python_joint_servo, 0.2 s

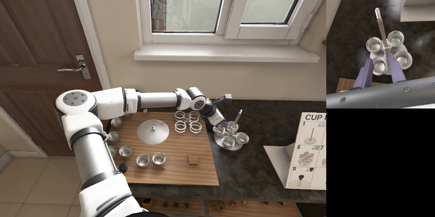R joints -24 97 100 113 84 33 5, 630 -396 130, 0 -71 -71, -100 1 -1, 32. Torso joints 638. Base. Head -15 43. Camera 250 -22 635, 71 -19 -68, -26 -97 0
arm.servo_j([-0.416, 1.701, 1.741, 1.964, 1.461, 0.579, 0.091])
arm.gripper.move(0.032)
torso.move(0.638)
base.move(0.000, 0.000, 0.000)
head.move(-0.263, 0.749)

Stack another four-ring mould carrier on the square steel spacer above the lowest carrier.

arm.servo_j([-0.491, 1.593, 1.670, 1.852, 1.251, 0.734, 0.479])
